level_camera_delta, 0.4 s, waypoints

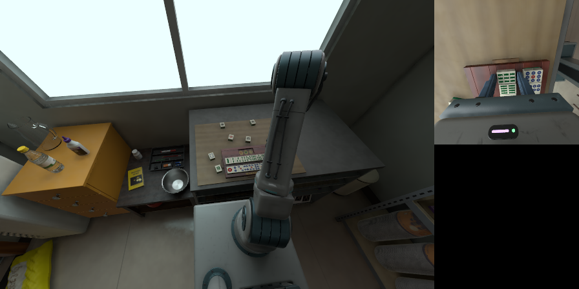R 300 696 454, 0 100 0, 13 0 -99, 46. Base. Camera 736, 0 79 61, 100 0 0

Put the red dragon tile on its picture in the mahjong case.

R494478504500502500504 B500500500
